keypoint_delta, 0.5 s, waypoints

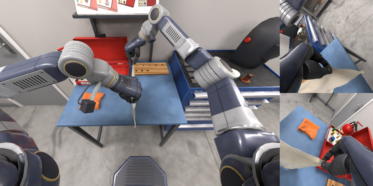R -37 345 483, 0 100 0, -100 0 6, 0, tips 14 41 124, 16 52 126, 6 45 63, -10 43 56, -22 42 51. L -32 351 231, 0 99 17, -100 0 -1, 0, tips 15 -42 126, 16 -54 126, 7 -45 63, -10 -43 56, -22 -42 51. Base. Head 0 52. Camera 1471, 0 79 61, 100 0 0

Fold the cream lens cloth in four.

R528513500503501500494500500t503511496i502488495m500499500r500499500l500500501 L527513500500499501500499501t501485495i502516494m500500500r500500500l500500500
